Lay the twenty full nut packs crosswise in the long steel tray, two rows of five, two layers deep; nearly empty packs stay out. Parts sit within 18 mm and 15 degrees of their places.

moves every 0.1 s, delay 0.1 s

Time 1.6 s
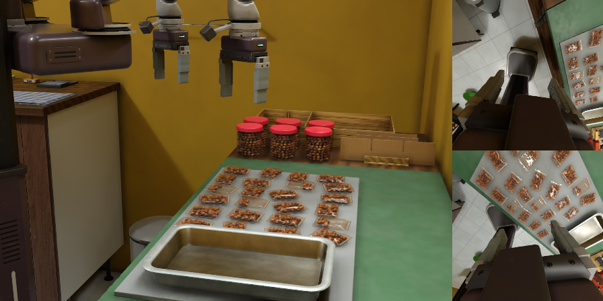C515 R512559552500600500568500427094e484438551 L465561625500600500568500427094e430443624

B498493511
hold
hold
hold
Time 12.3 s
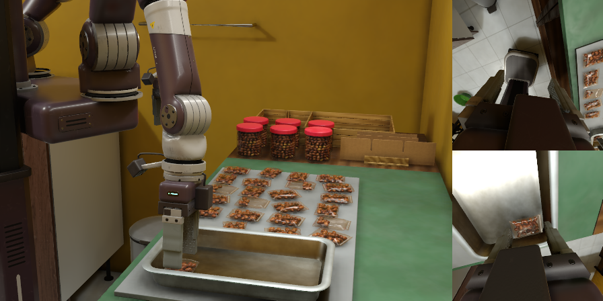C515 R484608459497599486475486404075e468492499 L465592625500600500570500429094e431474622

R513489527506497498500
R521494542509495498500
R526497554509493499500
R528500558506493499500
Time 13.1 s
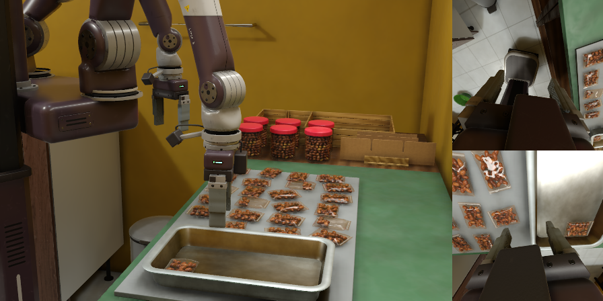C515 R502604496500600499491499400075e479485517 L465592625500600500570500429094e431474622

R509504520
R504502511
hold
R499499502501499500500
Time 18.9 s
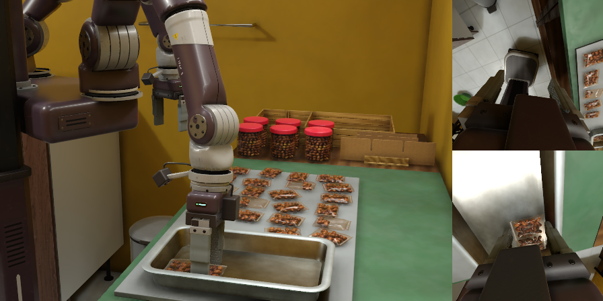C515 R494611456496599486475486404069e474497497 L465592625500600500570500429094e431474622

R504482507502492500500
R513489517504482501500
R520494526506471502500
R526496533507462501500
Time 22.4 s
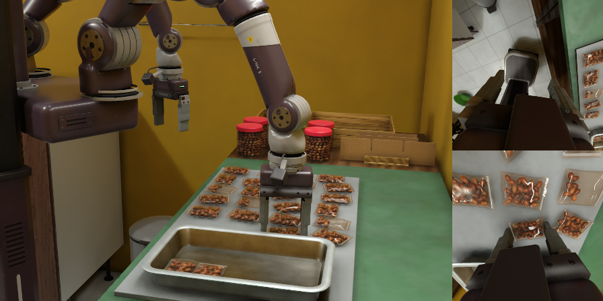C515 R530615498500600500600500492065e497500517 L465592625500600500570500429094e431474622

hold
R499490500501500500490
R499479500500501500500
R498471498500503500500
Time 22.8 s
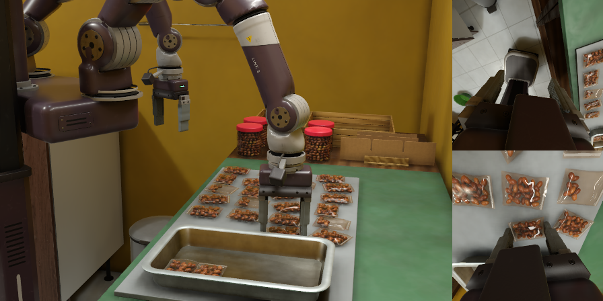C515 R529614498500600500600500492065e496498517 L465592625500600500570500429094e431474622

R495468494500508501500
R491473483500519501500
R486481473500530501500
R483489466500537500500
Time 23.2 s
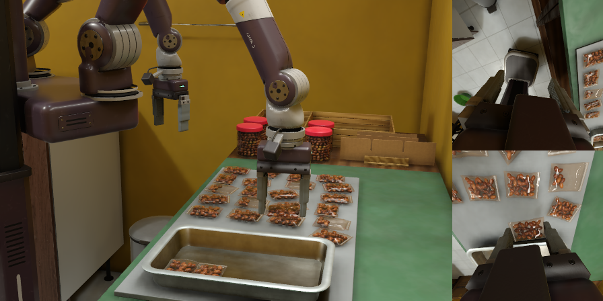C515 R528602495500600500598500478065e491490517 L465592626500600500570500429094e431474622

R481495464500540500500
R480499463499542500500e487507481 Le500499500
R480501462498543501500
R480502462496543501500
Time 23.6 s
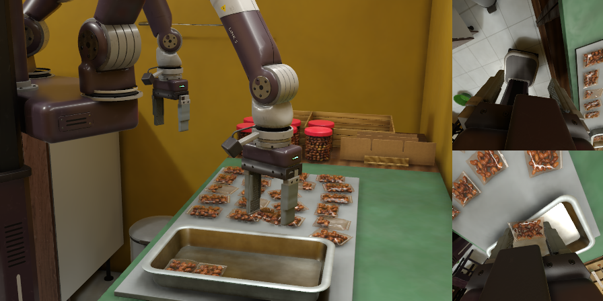C515 R520600480501600500569500428065e486490509 L465592625500600500570500429094e431474622

R480504462494542500500
R481505462493541500500
R482505465492538500500
R485504471493532499500
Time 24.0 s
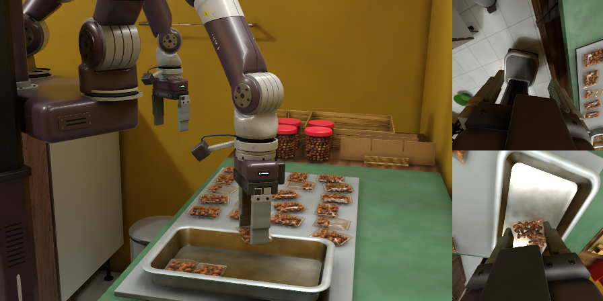C515 R511602462498600493507494400065e481494500 L465592625500600500570500429094e431474622

R488503478494524499500
R493501486496514499500
R497500494497507500500
R498500499
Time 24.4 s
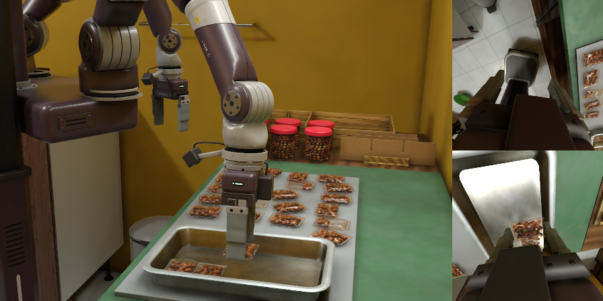C515 R507603453497599487476487404065e480496498 L465592625500600500570500429094e431474622

hold
hold
hold
hold
R499507500
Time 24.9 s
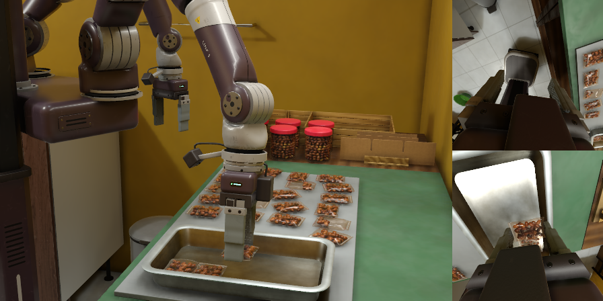C515 R507603453496599486475486404065e480496498 L465592625500600500570500429094e431474622

R499515500500500499500
R498518500
R497517501
R497512501
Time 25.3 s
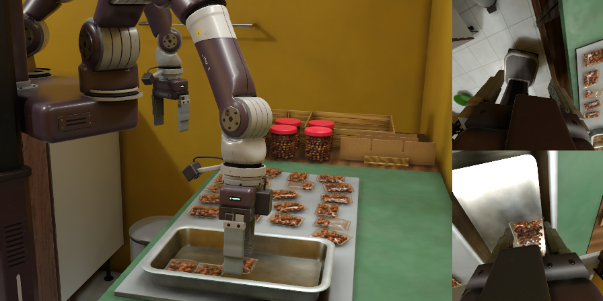C515 R507610453497599487475486404065e481500497 L465592625500600500570500429094e431474622

R497508501500500500510
R498503501500500500504
hold
hold
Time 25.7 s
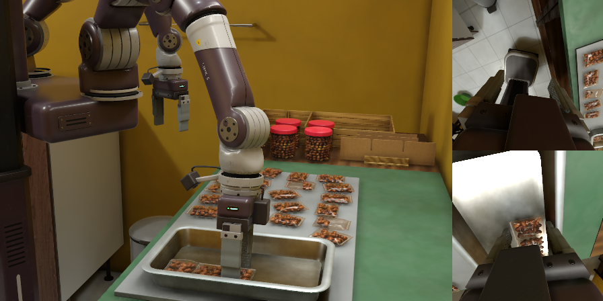C515 R506613453497599487475486404069e481502496 L465592625500600500570500429094e431474622

hold
hold
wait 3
R499486500
R500475501500499500509
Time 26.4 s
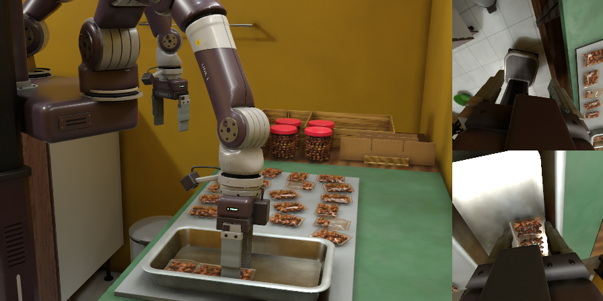C515 R506613453497599487475486404069e481503496 L465592625500600500570500429094e431474622

R503474504501497500500
R508482509502494500500
R520488520505485500500
R533493531508476500500
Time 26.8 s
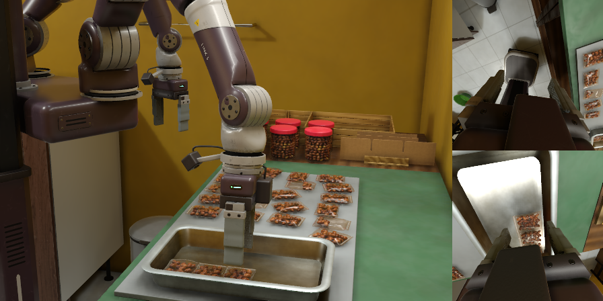C515 R508604455497599488480487403078e480496499 L465592625500600500570500429094e431474622

R542496540508470500500
R545499544507467500500
R547500545506465500500
R546503544504465499500
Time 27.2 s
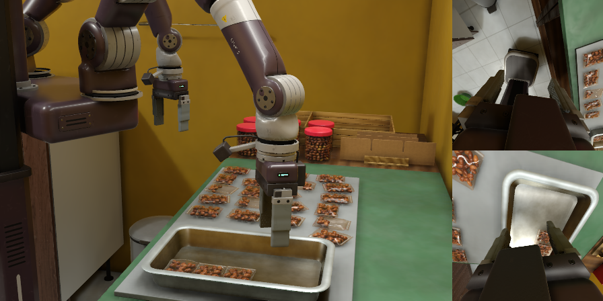C515 R524602470499600497520497402078e488496505 L465592625500600500570500429094e431474622

R545505542502467499500
R542506539500469499500
R534506532500474499500
R526505525501480499500
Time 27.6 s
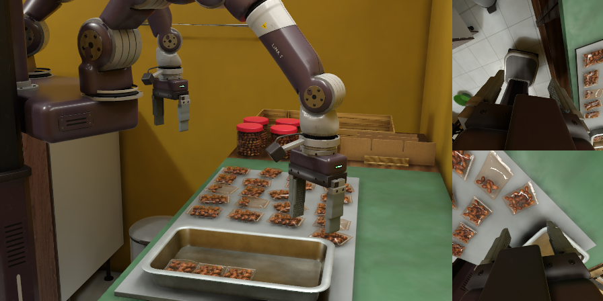C515 R544604488499600500564500423078e499501514 L465592625500600500570500429094e431474622

R515503515501488499500
R507500507500495499500
R502499503500498499500
hold
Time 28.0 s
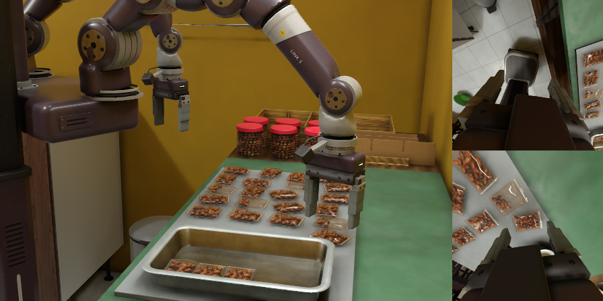C515 R551606495499600500578501437078e504504518 L465592625500600500570500429094e431474622

hold
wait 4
R498498499
hold
R498499500
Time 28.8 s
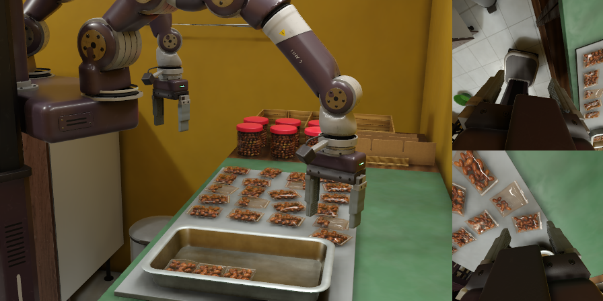C515 R552606495500600500579500438078e504504518 L465592625500600500570500429094e431474622

hold
hold
R498510500
R498520499500499500500
R498522499
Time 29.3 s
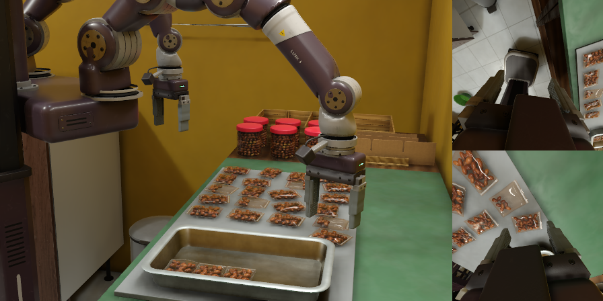C515 R552607495500600500579500438078e504505517 L465592625500600500570500429094e431474622

R498515500
R498507501
hold
R499499500
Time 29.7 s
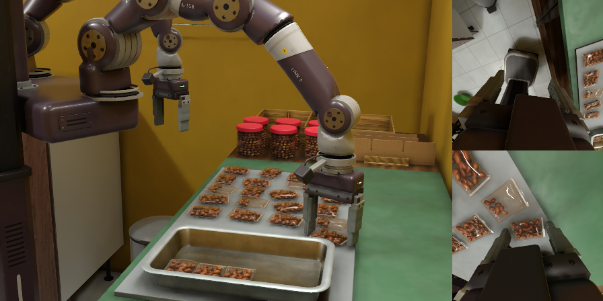C515 R551615495500600500579500439078e505510517 L465592625500600500570500429094e431474622

R499499500500500499479
hold
hold
hold
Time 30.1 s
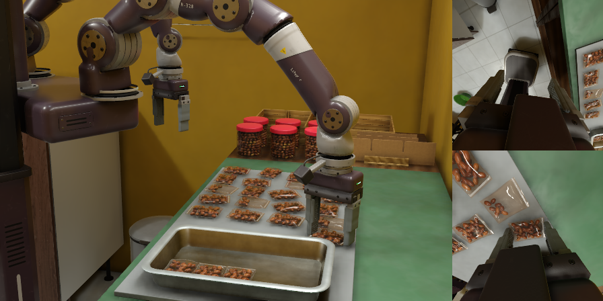C515 R551615495500600500579500439065e505510517 L465592625500600500570500429094e431474622

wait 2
R499489500
R499479499
R496470495500503500500
R490469489500509501500
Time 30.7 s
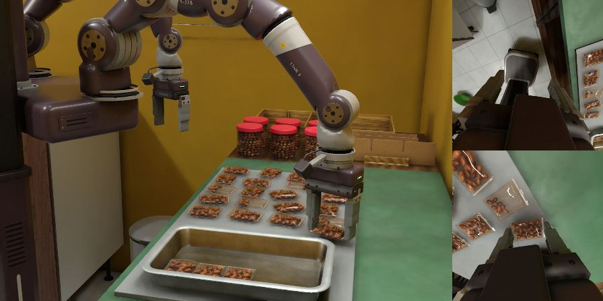C515 R551609495501600500579499438065e503505517 L465592625500600500570500429094e431474622

R480473474500520501500
R469480459500531500500
R461489448500539500500
R457497442498543501500
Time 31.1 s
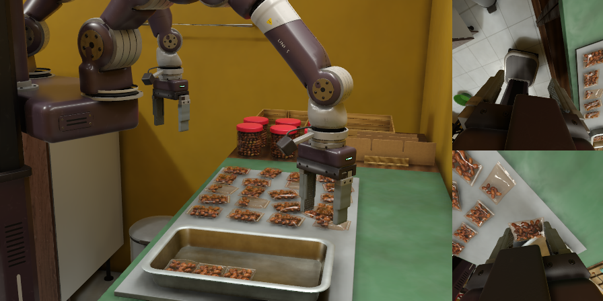C515 R544600485501600500559499420065e498499512 L465593625500600500570500429094e431474622

R456503442495543501500
R459506445492541501500
R466507454491534501500
R474506465491525500500
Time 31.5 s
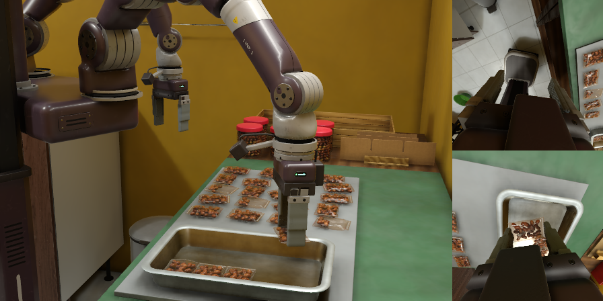C515 R525601458499600493495493400065e488500499 L465592625500600500570500429094e431474622

R484504478494516500500
R492501490497508500500
R496500497
hold
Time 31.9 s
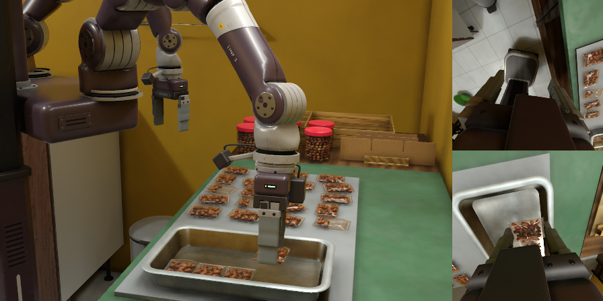C515 R519603450497599487476487404065e486501497 L465592625500600500570500429094e431474622

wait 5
R500499501
hold
hold
hold
R499507500
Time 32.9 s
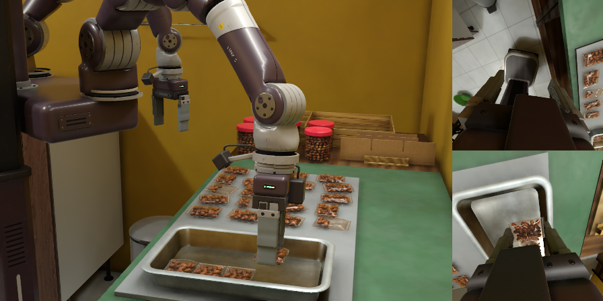C515 R519603450497599487476486404065e486501497 L465592625500600500570500429094e431474622

R499515500
R498519500
R498517500
R497513501
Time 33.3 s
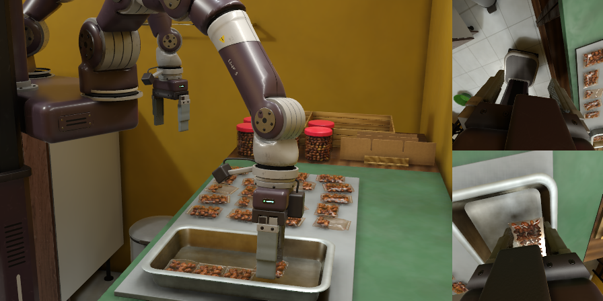C515 R519609450497599487476487404065e487505496 L465592625500600500570500429094e431474622

R497507501499501500510
R497503501499501500504
R498500501500500500500
hold
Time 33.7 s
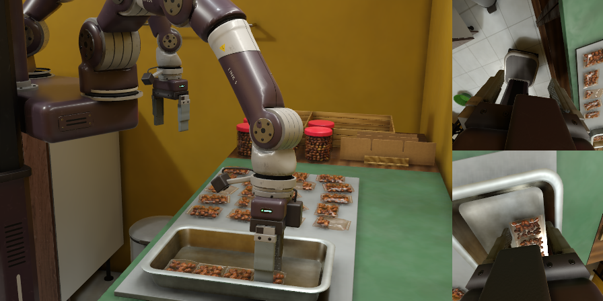C515 R518612450497599486475486404069e487507495 L465592625500600500570500429094e431474622

hold
R499499500
hold
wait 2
R500487500
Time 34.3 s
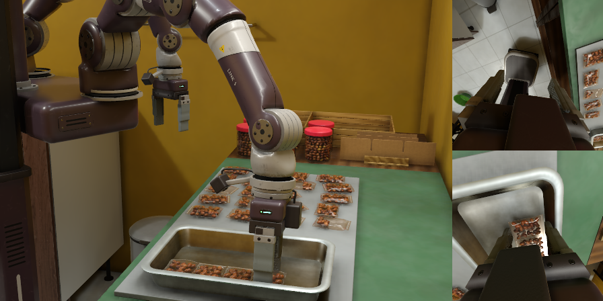C515 R518613450496599487475486404069e487508495 L465592625500600500570500429094e431474622

R499476501500499500506
R497474506500497500500
R495480513502493500500
R489487529504483501500
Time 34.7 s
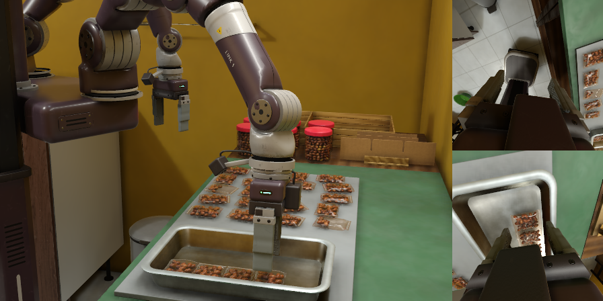C515 R517604452497599487480487403075e485499498 L465592625500600500570500429094e431474622

R483492546506474502500
R479496559508467501500e488476523
R477498566508463500500e489478526
R475499566507461500500e489480526
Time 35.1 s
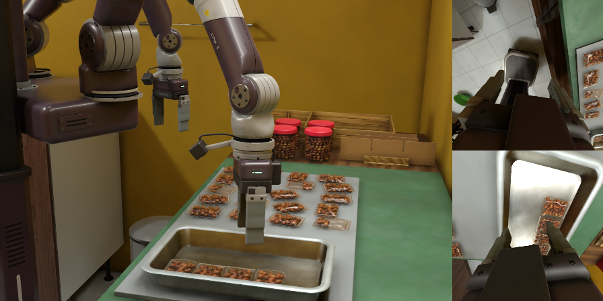C515 R511602472499600494518494402075e482491504 L465593625500600500570500429094e431474622

R475500567505460501500
R475503566503461501500
R475505566502461500500
R475506563502463500500
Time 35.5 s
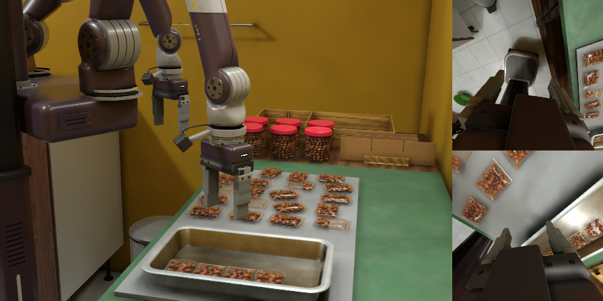C515 R501603500500600499569499428075e478483517 L465592625500600500570500429094e431474622

R476506559501465501500
R480506549501471501500
R485505536501478500500
R491503523501486500500
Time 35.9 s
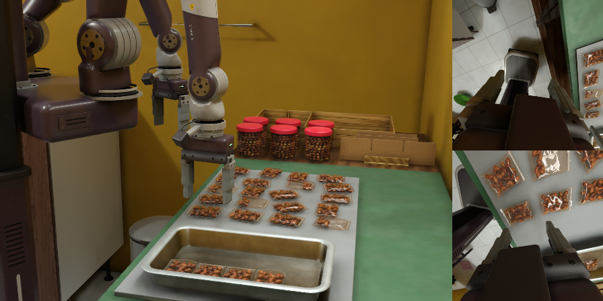C515 R492606522500600499594500466075e477481529 L465592625500600500570500429094e431474622

R495501512501493500500
hold
hold
hold
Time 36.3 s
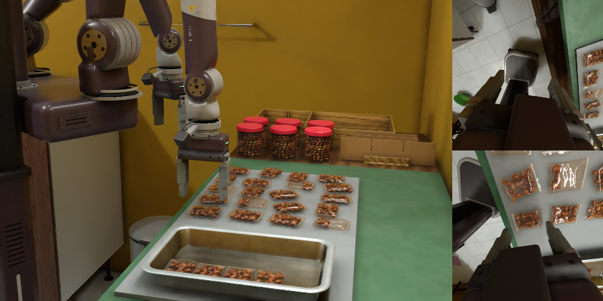C515 R491606526500600500597500475075e478481532 L465592625500600500570500429094e431474621

R499499501
hold
hold
hold
R499511499e502512498 Le500500501
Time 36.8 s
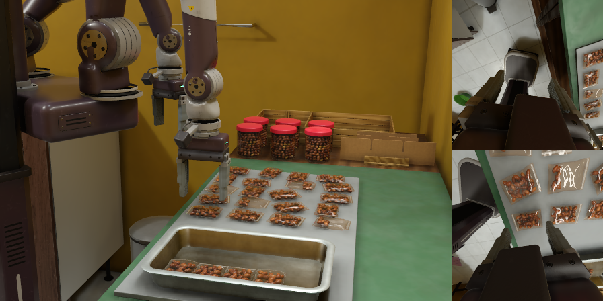C515 R491606527500600500597500475075e478481532 L465592625500600500570500429094e431474622

R500521498500499500500e504522497 Le500499500
R500521499e502521498 Le500499500
R499515500e500516500 Le500499500
R499507500e499508500
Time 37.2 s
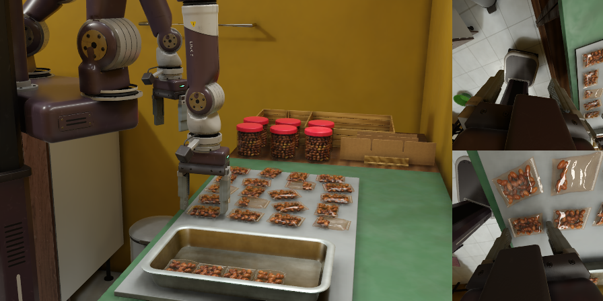C515 R491614526500600500597500476075e479488531 L465592625500600500570500429094e431474622

hold
hold
R499499500500500500482
hold
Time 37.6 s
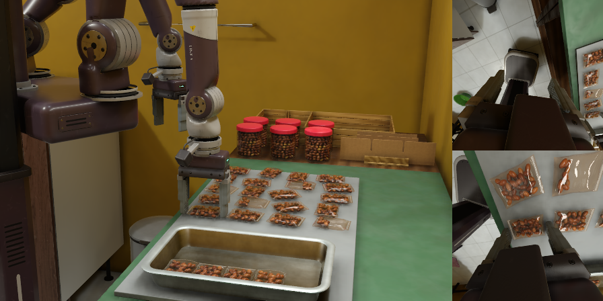C515 R491615526500600500597500476067e479490531 L465592625500600500570500429094e431474622

hold
hold
hold
R499499500500500499492
hold
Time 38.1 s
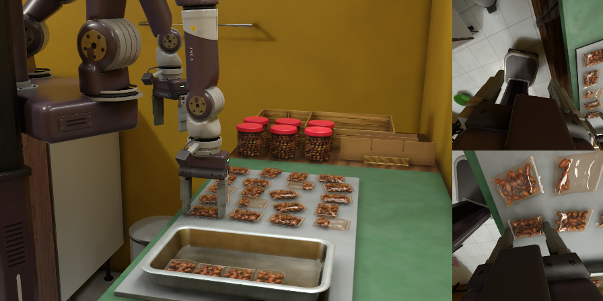C515 R491615526500600500597500476065e479490531 L465592625500600500570500429094e431474622

hold
hold
R499490501500500500490
R499479500
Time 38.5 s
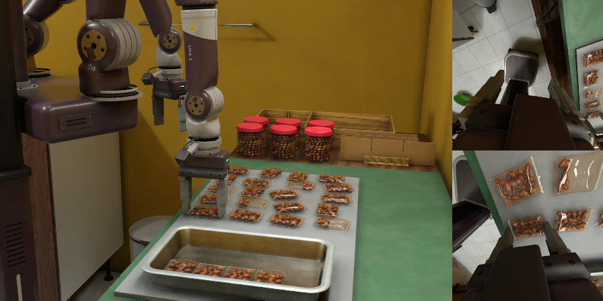C515 R491615526500600500597500476065e479490531 L465592625500600500570500429094e431474622

R501471496500503500500
R504469490500507501500e491476498 Le500500499
R512472475500514501500
R519477461500522501500
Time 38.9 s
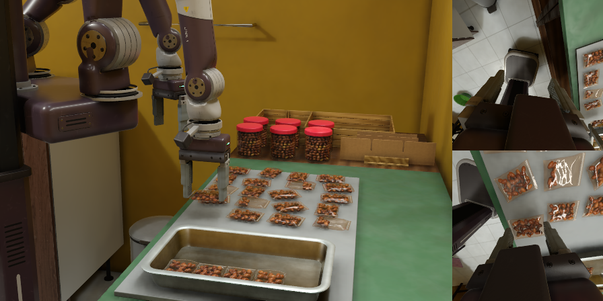C515 R492603523500600500595500470065e474479531 L465592625500600500570500429094e431474622

R525486450500529500500
R527494445500532500500
R528499443499533500500
R528500443498534500500
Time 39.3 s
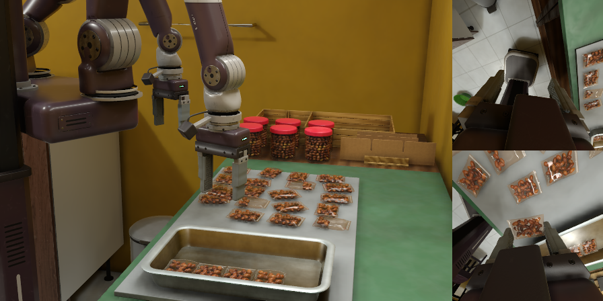C515 R502598505500600501578501438065e475480523 L465592625500600500570500429094e431474622

R528501443497534500500
R528502442496533500500
R527504442495533500500
R527506441493533500500
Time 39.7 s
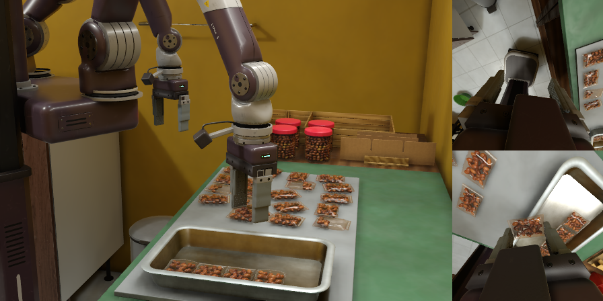C515 R515599478499600498535499406065e483491507 L465592625500600500570500429094e431474622

R526506444492532499500
R525506448492530498500
R521505457493525498500
R515504467494518498500
